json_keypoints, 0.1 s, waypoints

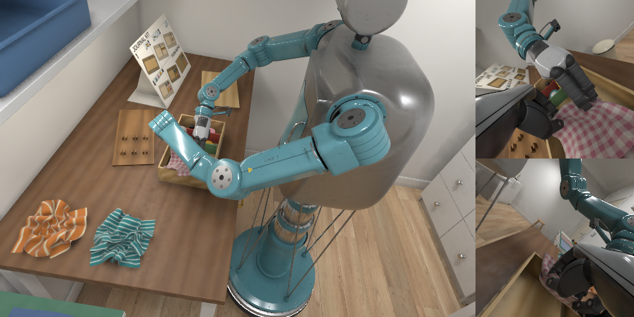R 408 -28 94, 1 31 -95, 2 95 31, 0, tips 16 43 122, 20 58 124, 4 57 124. L 483 -25 95, 0 0 -100, -1 100 0, 0, tips 16 -42 122, 20 -56 125, 4 -56 124. Base. Camera 278 732 853, -1 -72 -70, -98 -13 14
{"right": {"points": [406.8, -64.5, 208.3, 407.9, -37.3, 91.0, 408.4, -18.3, 97.1], "thumb": [15.6, 43.1, 121.9], "index": [19.8, 57.6, 124.4], "middle": [3.8, 57.3, 124.2]}, "left": {"points": [482.7, -25.4, 215.2, 482.5, -15.2, 95.2, 482.7, -35.2, 95.2], "thumb": [16.0, -41.9, 122.4], "index": [20.0, -56.5, 124.8], "middle": [3.9, -56.1, 124.4]}, "base": [0.0, 0.0, 0.000]}

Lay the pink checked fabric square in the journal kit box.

{"right": {"points": [407.0, -79.5, 188.9, 408.1, -52.1, 71.7, 408.6, -33.0, 77.8], "thumb": [18.1, 60.8, 113.8], "index": [19.7, 43.2, 118.4], "middle": [4.4, 51.3, 121.4]}, "left": {"points": [482.4, -40.2, 196.4, 482.6, -30.3, 76.4, 482.7, -50.3, 76.4], "thumb": [18.2, -62.0, 113.3], "index": [20.2, -42.2, 118.8], "middle": [4.4, -50.9, 121.9]}, "base": [0.0, 0.3, 0.000]}
